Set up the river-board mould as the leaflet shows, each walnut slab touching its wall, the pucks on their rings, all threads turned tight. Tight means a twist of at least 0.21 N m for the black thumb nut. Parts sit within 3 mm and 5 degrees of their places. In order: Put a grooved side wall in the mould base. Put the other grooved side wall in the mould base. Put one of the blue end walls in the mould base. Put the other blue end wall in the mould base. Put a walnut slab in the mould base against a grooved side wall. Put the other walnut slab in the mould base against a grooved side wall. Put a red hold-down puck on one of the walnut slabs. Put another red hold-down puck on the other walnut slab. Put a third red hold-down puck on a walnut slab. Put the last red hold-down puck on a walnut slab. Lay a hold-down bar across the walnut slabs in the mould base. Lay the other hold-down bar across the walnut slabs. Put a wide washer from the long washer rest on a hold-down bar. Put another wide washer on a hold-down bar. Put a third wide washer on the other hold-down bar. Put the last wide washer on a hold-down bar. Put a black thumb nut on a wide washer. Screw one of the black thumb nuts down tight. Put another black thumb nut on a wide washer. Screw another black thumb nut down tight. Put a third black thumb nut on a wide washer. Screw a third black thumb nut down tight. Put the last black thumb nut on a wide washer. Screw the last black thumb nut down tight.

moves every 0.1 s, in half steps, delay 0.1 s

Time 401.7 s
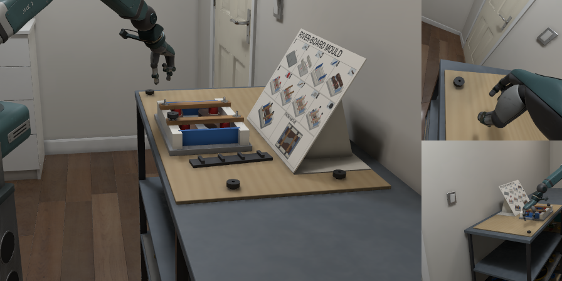C520 R465610718497600502556500583027t515518624i515576625m507544574e413521622

R449506574496480495500
R461504554498486497500
R477502529
R490500510502498499500
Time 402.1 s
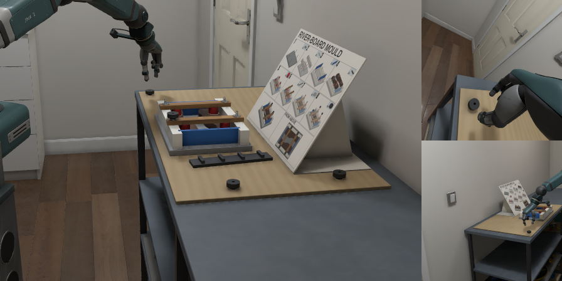C520 R455611734500600499543501590027t515518624i515576625m507544574e410532630

R498500501
hold
R500504500
R500524503
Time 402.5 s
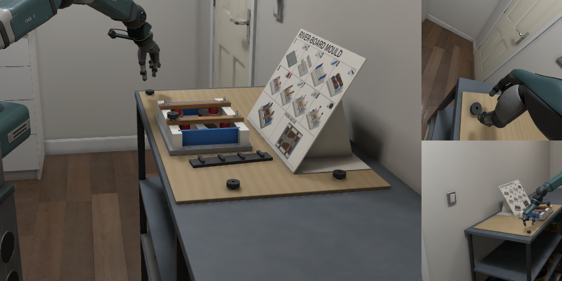C520 R454612735500600500542500591027t515518624i515576625m507544574e409533631

R500544503
R500552503
R500544500
R500534500
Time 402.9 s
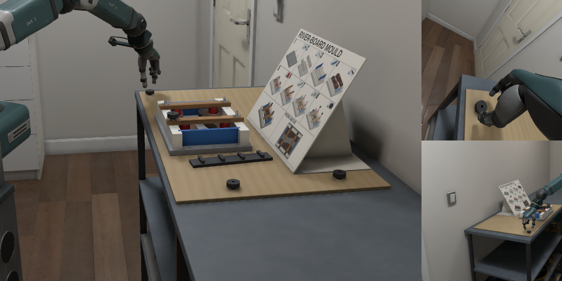C520 R454619736500600500542500591027t515518624i515576625m507544574e410537632

R500530500
R500518500
hold
hold
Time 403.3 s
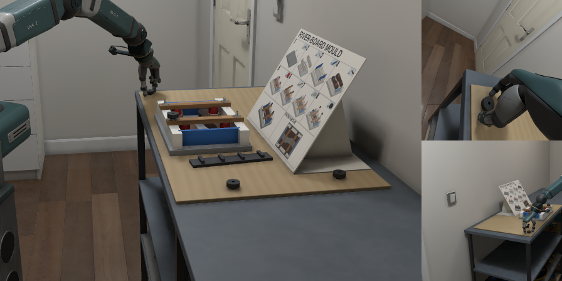C520 R454625736500600500542500591027t515518624i515576625m507544574e410540633

hold
Rt500505500i500495500
hold
Ri500495500
Rt500503500i500495500
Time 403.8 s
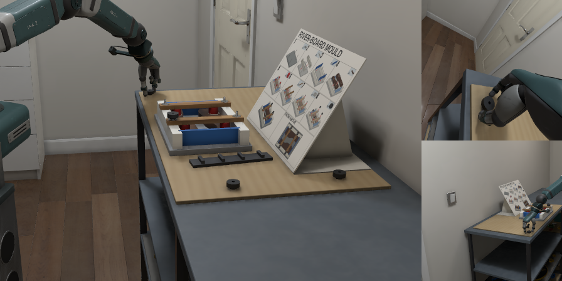C520 R454625735500600500542500591022t515521624i515572625m507544574e410540633

Rt500503500i500495500
Ri500495500
Rt499503500i500495500
Rt499503501i500495500
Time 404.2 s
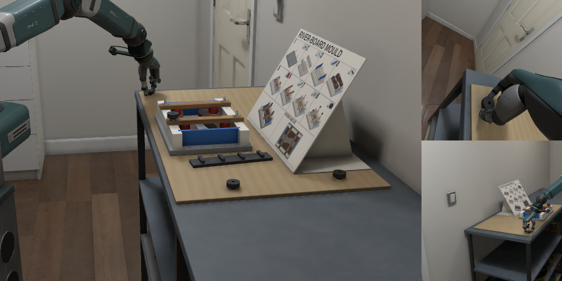C520 R454625736500600500542500591016t516525624i515567625m507544574e410540633

Ri501494500
Rt501502500i501496499
Rt501506498i501493498m500500497
Rt501507497i501493497
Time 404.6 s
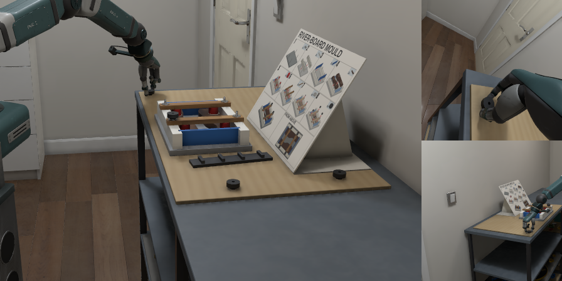C520 R454625736500600500542500591014t515525625i515565626m507544574e410540633

Rt501510498i501490498m500500497
Rm500500497
Ri501491498m500500497
Rt501509498m500500497
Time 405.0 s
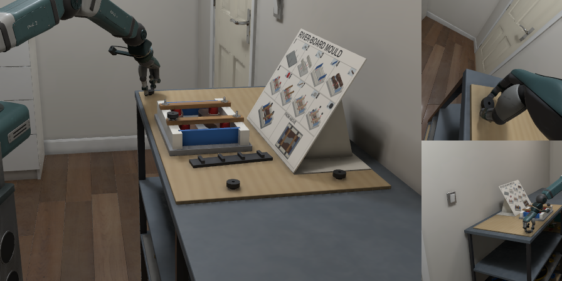C520 R454625735500600500542500591013t515526624i515564626m507544570e410540633

hold
R502492499m500500497
R502474499
R515464490500504500500
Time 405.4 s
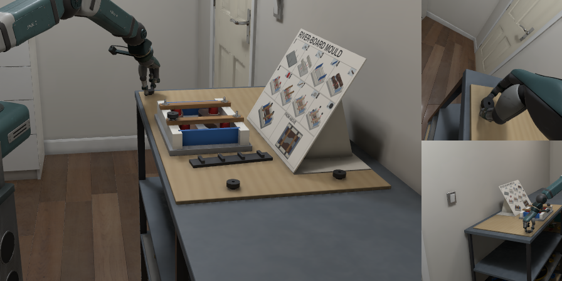C520 R454624735500600500542500591013t515526624i515564626m507544567e410540633

R537466473500508500500m500500497
R558474454500510500500
R572476440500514500500
R581476431500516500500
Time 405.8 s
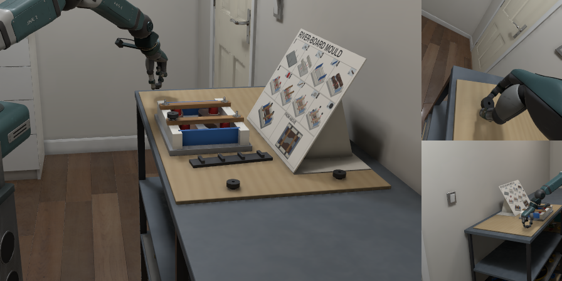C520 R462617729500600500547500588013t515526624i515564626m507544564e412534630

R581478425500516500500
R580478424500516500500
R576478422498516501500
R573478419498516501500
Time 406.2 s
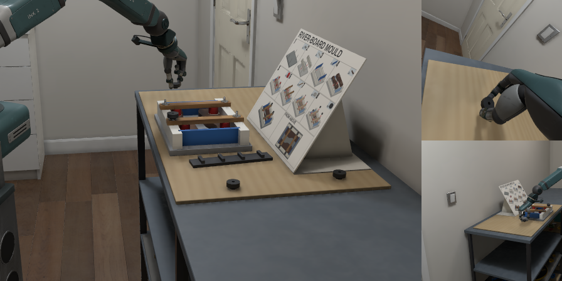C520 R479613714500600501558499582013t515526624i515564626m507544563e418526622

R574478416499516498500
R571476413499516498500
R568476413500516500500
R564478411498516501500
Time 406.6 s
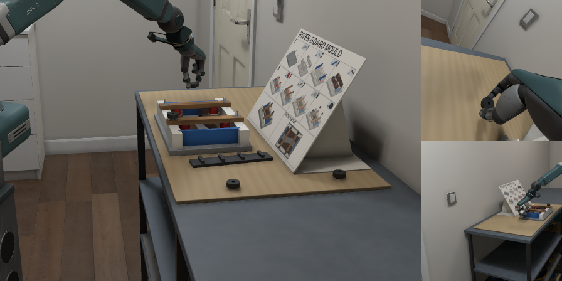C520 R493608697500600500567500575013t515526624i515564626m507544563e423519614

R562478407498516501500
R558476406500516500500
R555476402500518500500
R551478403500518500500
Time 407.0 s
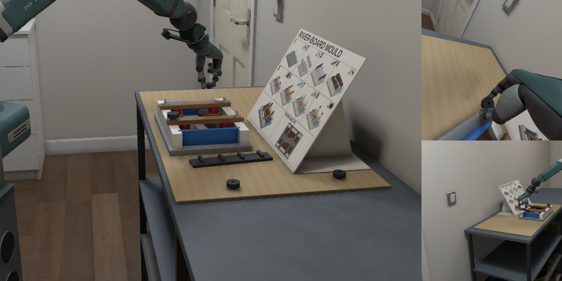C520 R505603678500600500575500566013t515526624i515564626m507544563e426513605

R549478405500516500500
R539486418499514498500
R525504442498510501500
R514514469
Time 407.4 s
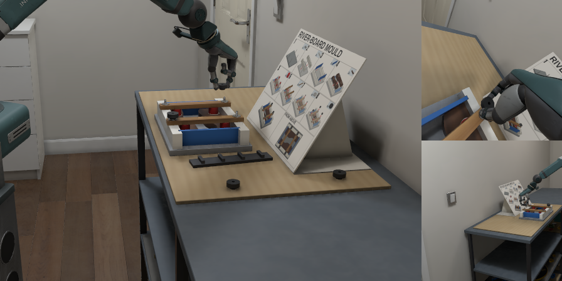C520 R513600662500600501581499558013t515526624i515564626m507544563e428508596

hold
R502502496
hold
hold
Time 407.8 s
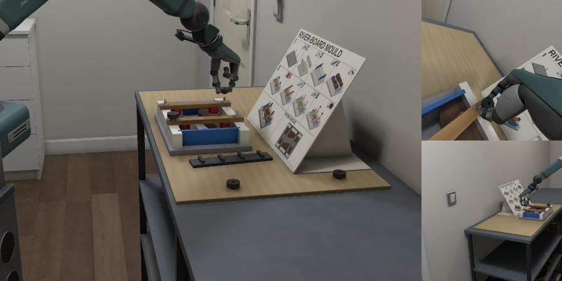C520 R515602658500600500583500556013t515526624i515564626m507544563e429508595

R502504499502500499500
R502510499
R502514499
R500516500500500500500
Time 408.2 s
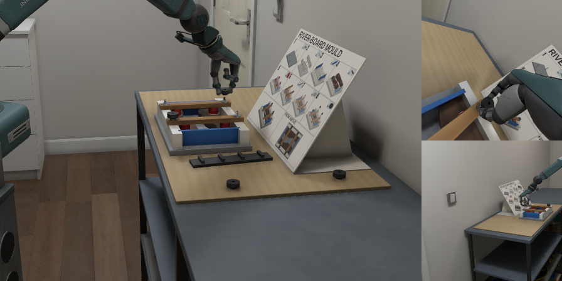C520 R515603658500600500583500556013t515526624i515564626m507544563e429508595

R500518500
R500516500
R500514500
hold
